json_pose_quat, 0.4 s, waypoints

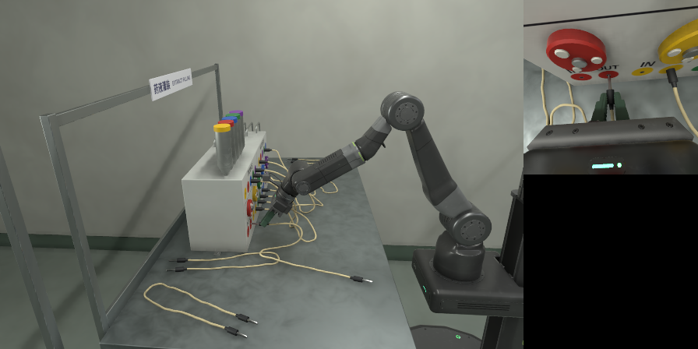R 714 -28 69, 58 0 -82, 0 -100 0, 13. Base. Camera 547 1106 686, 14 -92 -36, -99 -13 -5
{"arm": {"position": [0.714, -0.028, 0.069], "rotation": [0.001, 0.953, -0.002, 0.302], "gripper": 0.013}, "base": [0.000, 0.000, 0.000]}

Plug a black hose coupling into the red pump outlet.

{"arm": {"position": [0.740, -0.028, 0.070], "rotation": [0.001, 0.949, 0.000, 0.314], "gripper": 0.000}}
